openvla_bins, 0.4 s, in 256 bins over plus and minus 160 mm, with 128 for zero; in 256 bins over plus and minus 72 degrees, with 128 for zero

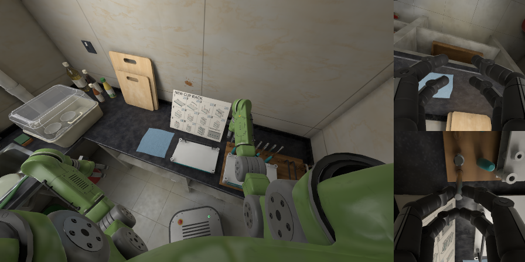R 226 29 858, 0 59 81, -29 78 -56, 6, tips 18 -12 146, 18 10 146, -18 6 145, -18 -6 145. L -487 201 658, 2 38 92, -99 -9 6, 32, tips 18 24 146, 18 -24 147, -18 -24 147, -18 24 147. Base. Camera 858, 0 -58 -81

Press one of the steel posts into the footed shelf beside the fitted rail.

127 118 114 128 128 128 0 128 127 129 128 128 128 128 128 128 128 128 128 128 128 128 128 128 128 64 128 128 128 128 128 128 128 128 128 128 128 128 128 128 128
